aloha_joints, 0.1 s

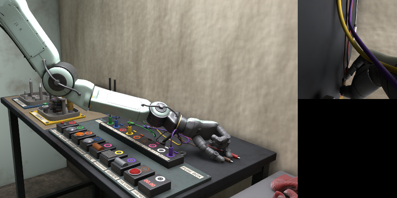R joints 65 25 51 -57 -12 -6, 333 -709 16, -37 -78 -50, 88 -47 8, 9, tips 19 36 149, 21 76 150, 8 52 90, -13 48 79. Torso joints 753. Base. Camera -654 -830 476, 89 36 -27, 38 -93 2
[1.131, 0.443, 0.882, -1.001, -0.214, -0.112, 0.08, 0.019, 0.036, 0.149, 0.021, 0.076, 0.150, 0.008, 0.052, 0.090, -0.013, 0.048, 0.079, 0.753, 0.000, 0.000, 0.000]

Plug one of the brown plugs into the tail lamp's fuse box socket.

[1.132, 0.446, 0.873, -1.026, -0.210, -0.087, 0.08, 0.019, 0.037, 0.149, 0.020, 0.076, 0.151, 0.008, 0.052, 0.089, -0.013, 0.049, 0.079, 0.753, 0.000, 0.000, 0.000]
